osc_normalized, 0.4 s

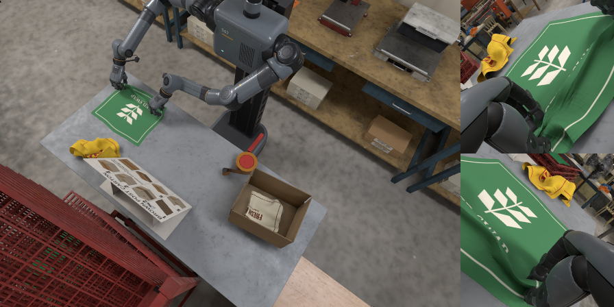R 407 -554 17, 0 1 -100, 97 23 0, 4, tips 17 31 124, 24 49 125, 6 54 125, -13 52 121. L 404 -297 17, 0 0 -100, -92 39 1, 19, tips 16 -28 124, 25 -68 125, 6 -59 124, -13 -50 121. Base. Camera 907 447 1299, -37 -19 -91, -58 81 7

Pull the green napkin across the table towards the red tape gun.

[0.001, 0.001, -0.006, 0.000, 0.000, 0.000, 1.00, 0.005, 0.028, -0.008, 0.003, -0.011, -0.005, 0.000, -0.020, 0.001, 0.007, -0.010, 0.000, 0.000, 0.000, 0.002, 0.000, 0.000, 0.000, 0.93, 0.005, -0.041, 0.002, -0.010, 0.035, 0.001, 0.000, 0.034, 0.002, 0.000, 0.000, 0.000, 0.000, 0.000, 0.000]
